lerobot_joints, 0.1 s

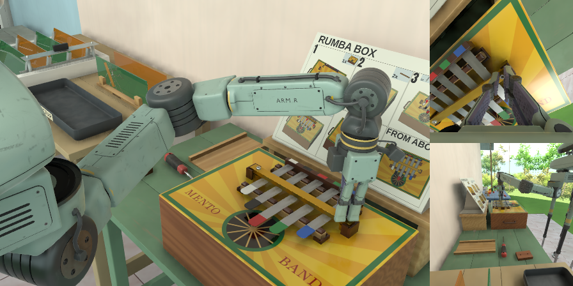R joints -27 99 78 92 -100 -102 151, 728 -175 206, 0 0 -100, -60 -80 0, 9. Torso joints 605. Base. Camera 105 -510 737, 57 66 -50, 75 -66 0
{"j1.pos": -27.3, "j2.pos": 99.5, "j3.pos": 77.6, "j4.pos": 91.5, "j5.pos": -100.2, "j6.pos": -102.1, "j7.pos": 150.8, "grip.pos": 8, "t1.pos": 605.5, "forward.pos": 0.0, "left.pos": 0.0, "turn_left.pos": 0.0}

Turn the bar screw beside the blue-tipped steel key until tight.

{"j1.pos": -28.0, "j2.pos": 102.9, "j3.pos": 80.6, "j4.pos": 91.6, "j5.pos": -103.6, "j6.pos": -98.8, "j7.pos": 123.9, "grip.pos": 18, "t1.pos": 605.1, "forward.pos": 0.1, "left.pos": 0.1, "turn_left.pos": 0.0}
